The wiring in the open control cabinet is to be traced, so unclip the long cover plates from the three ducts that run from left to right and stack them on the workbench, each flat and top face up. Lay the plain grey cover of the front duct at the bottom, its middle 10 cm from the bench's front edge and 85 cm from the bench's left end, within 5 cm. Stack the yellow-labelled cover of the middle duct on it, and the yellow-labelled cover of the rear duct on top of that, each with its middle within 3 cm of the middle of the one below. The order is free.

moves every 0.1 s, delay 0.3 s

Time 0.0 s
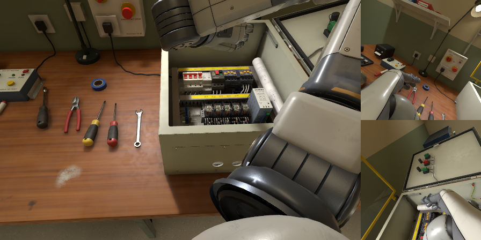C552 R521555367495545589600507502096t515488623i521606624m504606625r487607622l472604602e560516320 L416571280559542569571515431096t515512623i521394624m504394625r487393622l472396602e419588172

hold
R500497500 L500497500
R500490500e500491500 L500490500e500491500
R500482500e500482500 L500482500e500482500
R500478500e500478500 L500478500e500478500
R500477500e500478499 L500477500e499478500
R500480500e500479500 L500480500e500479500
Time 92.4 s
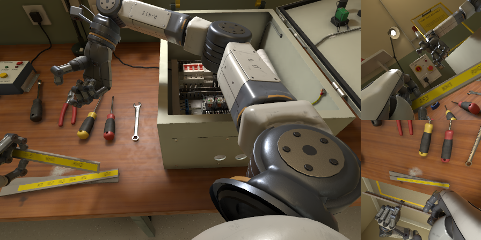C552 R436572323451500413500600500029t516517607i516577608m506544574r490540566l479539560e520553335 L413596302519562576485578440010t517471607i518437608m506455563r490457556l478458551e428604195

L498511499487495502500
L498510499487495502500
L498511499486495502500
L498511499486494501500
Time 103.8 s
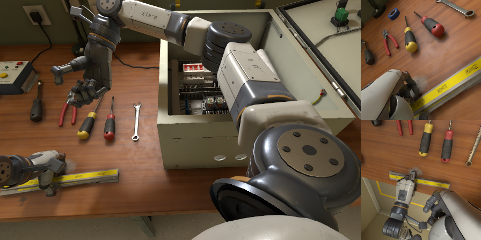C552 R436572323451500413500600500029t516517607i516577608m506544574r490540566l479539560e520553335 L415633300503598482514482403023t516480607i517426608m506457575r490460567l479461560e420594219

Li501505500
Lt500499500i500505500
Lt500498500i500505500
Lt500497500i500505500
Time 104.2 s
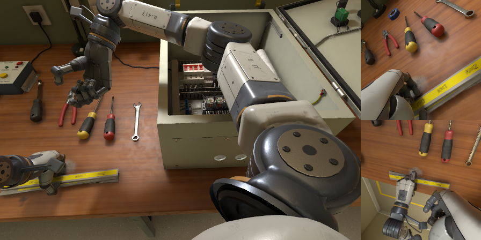C552 R436572323451500413500600500029t516517607i516577608m506544574r490540566l479539560e520553335 L415633300503598482514482403016t517475607i517432608m506457575r490460567l479461560e420594219

Lt501496500i501505500
Lt500500499i500501499m500500499r500500499
Lt501497498i501504498m500500498r500500498l500499498
Lt500496498m500500497r500500497l500500497
Lt500495498i501505498m500500497r500500497
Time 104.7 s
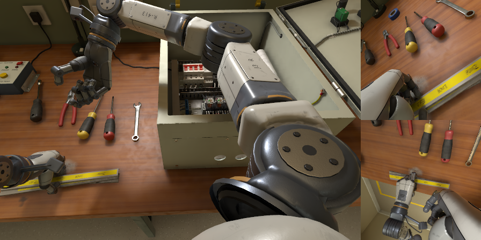C552 R436572323451500413500600500029t516517607i516577608m506544574r490540566l479539560e520553335 L414633300503598482514482403011t517473607i518437609m506457575r490460567l479461560e420594219

L500500500m500500497r500500497l500500497
L500498500t500495498i501507497m500500497r500500497
L500496500m500500497r500500497l501499498
L500494500t500494497i501508496m500500497r500499497l501499498
L500495500502501500500
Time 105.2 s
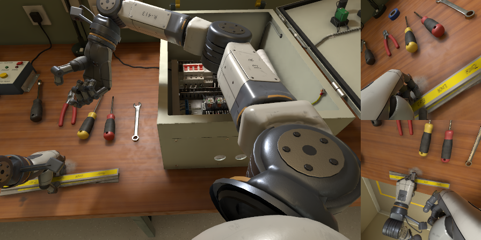C552 R436572323451500413500600500029t516517607i516577608m506544574r490540566l479539560e520553335 L414633300503598482514482403011t517472607i518436608m506456571r490460563l479461557e420594219

L500496499505503501500t500492496i501509496m500500497r500499498l500499498
L501498498507504501500
L502498498508504500500i502509496m500500497r499499498l500499498
L501499497508504500500
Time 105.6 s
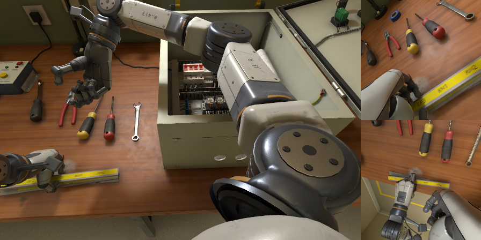C552 R436572323451500413500600500029t516517607i516577608m506544574r490540566l479539560e520553335 L415631300503598483514482403010t518472607i518437608m506456567r490459560l479460554e420594219

L501499497508504501500
L501499498506503501500t500493496m500499499r500499499l500500499
L501500500503502500500
L500500501
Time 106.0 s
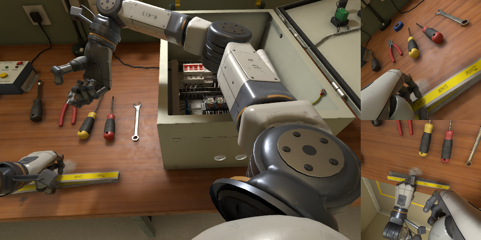C552 R436572323451500413500600500029t516517607i516577608m506544574r490540566l479539560e520553335 L415630299501600494508494400010t517472607i518436608m506456564r490458557l479459552e420596213

L500500500
hold
L500499500
L500498501
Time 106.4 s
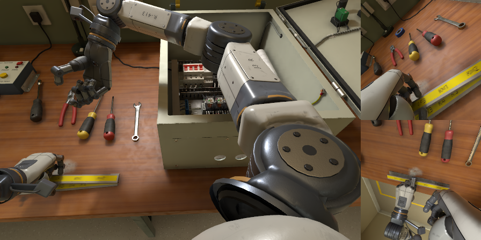C552 R436572323451500413500600500029t516517607i516577608m506544574r490540566l479539560e520553335 L415630299500600500505500400011t517472607i518436608m506455563r490458556l478459551e420597210

L500495503
L500494506
L500494511
L500497516
L499499520
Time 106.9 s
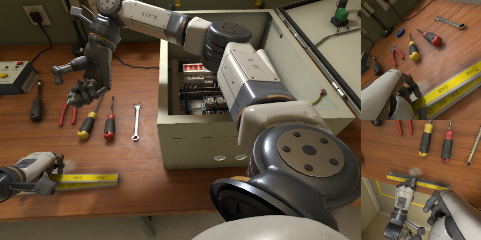C552 R436572323451500413500600500029t516517607i516577608m506544574r490540566l479539560e520553335 L415629300500600500505500400011t517472607i518436609m506455563r490458556l478459551e420597210

L499502523
L500504524
L500506521
L500509516
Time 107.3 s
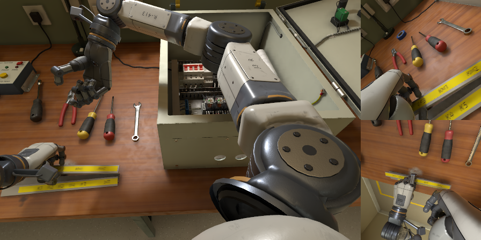C552 R436572323451500413500600500029t516517607i516577608m506544574r490540566l479539560e520553335 L415628306500600500505500400011t517472607i518436609m506455563r490458556l478459551e420595217

L500510510
L500511505
L500510502
L500509501
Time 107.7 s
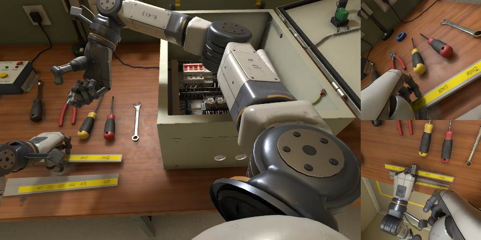C552 R436572323451500413500600500029t516517607i516577608m506544574r490540566l479539560e520553335 L415630315500600500505500400011t517472607i518436609m506455563r490458556l478459551e422593226

L500506501
L500504500
L500503500
Lt500496498i500505498
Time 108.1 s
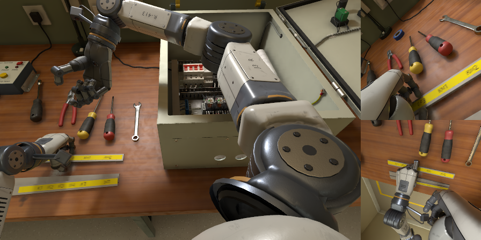C552 R436572323451500413500600500029t516517607i516577608m506544574r490540566l479539560e520553335 L415634317500600500505500400011t517472607i518436609m506455563r490458556l478459551e424593227

Lt500499500i500500501
L500503499t500502500i500498501
Lt500504499i500496500
Lt500503500
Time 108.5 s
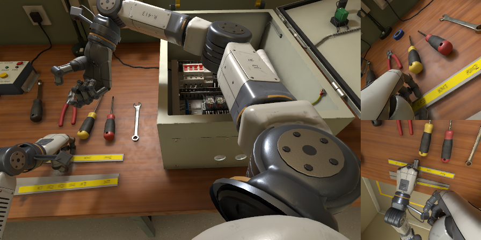C552 R439568326451500413500600500029t516517607i516577608m506544574r490540566l479539560e524550337 L418632321500600501504501400011t518472607i518437608m506455563r490458556l478459551e427590230

hold
Lt499504500i499492500m500501504r500502502l500501502
Li498491500m500500506r500501504l500502505
Lt499504499i498492500m500500506l500501504
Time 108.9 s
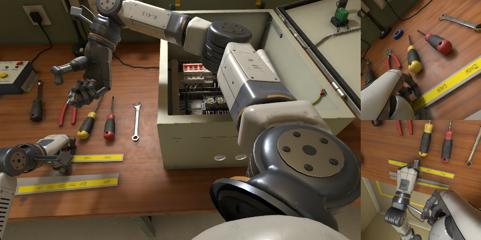C552 R436572323451500413500600500029t516517607i516577608m506544574r490540566l479539560e520553335 L415636317500600500505500400015t517475607i518434608m506455563r490458556l478459551e424594227

Lt500501499m500500506r500501506
Lm500501505r500501505l501500502
Lt500499500r500501505
Li499500501m500500502r500500502l500500502
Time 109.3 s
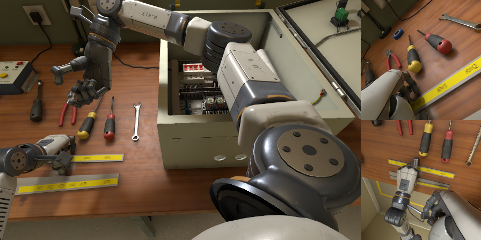C552 R436572323451500413500600500029t516517607i516577608m506544574r490540566l479539560e520553335 L415636317500600500505500400023t517479607i517426607m506456568r490459560l478460555e424594227

Lr500500501l500500502
Li500501501
L500500500
L500498500i500502500l500500501
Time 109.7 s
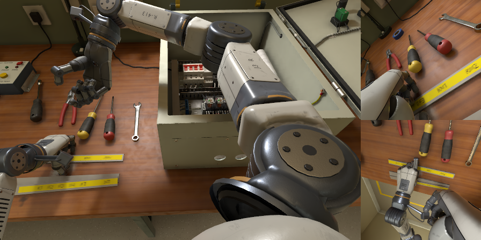C552 R436572323451500413500600500029t516517607i516577608m506544574r490540566l479539560e520553335 L415636317500600500505500400023t517479606i516425608m506457574r490460566l478460558e424594227

L500494500
L500489500
L500485497i500501500
L500484492l501501501
L500486486
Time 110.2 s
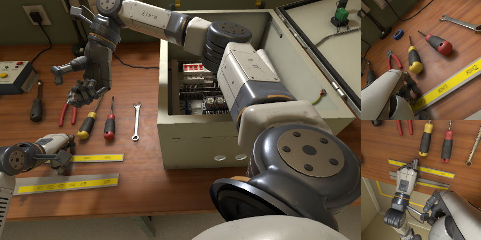C552 R436572323451500413500600500029t516517607i516577608m506544574r490540566l479539560e520553335 L415634317500600500505500400022t516478606i516427608m506456574r490460566l478460559e424593227

L501490480500499500500
L501495475
L501499471499498500500
L501502473
